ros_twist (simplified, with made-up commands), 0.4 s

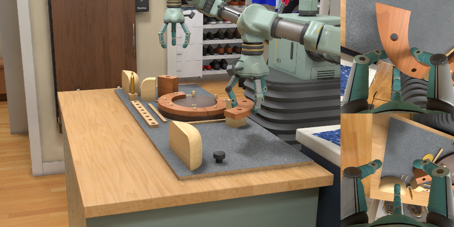R 424 -356 202, 0 0 -100, 25 97 0, 78, tips 0 -47 147, 41 24 146, -41 23 147. L 407 363 120, 0 0 -100, 84 -54 0, 50, tips 0 40 147, 25 -16 145, -25 -16 145. Base. Camera 974 1565 479, -26 -93 -28, -96 27 0

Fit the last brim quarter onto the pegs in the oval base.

right_twist: {linear: {x: 0.000, y: -0.001, z: 0.000}, angular: {x: 0.00, y: 0.00, z: 0.00}}
right_gripper: {position: 0.078}
right_thumb: {thumb_x: 0.000, thumb_y: 0.000, thumb_z: 0.000}
right_index: {index_x: 0.000, index_y: 0.000, index_z: 0.000}
right_middle: {middle_x: 0.000, middle_y: 0.000, middle_z: 0.000}
left_twist: {linear: {x: -0.016, y: -0.223, z: 0.036}, angular: {x: 0.01, y: 0.00, z: 0.62}}
left_gripper: {position: 0.034}
left_thumb: {thumb_x: 0.000, thumb_y: 0.000, thumb_z: 0.000}
left_index: {index_x: 0.000, index_y: 0.000, index_z: 0.000}
left_middle: {middle_x: 0.000, middle_y: 0.000, middle_z: 0.000}
cmd_vel: {linear: {x: 0.000, y: 0.000}, angular: {z: 0.000}}
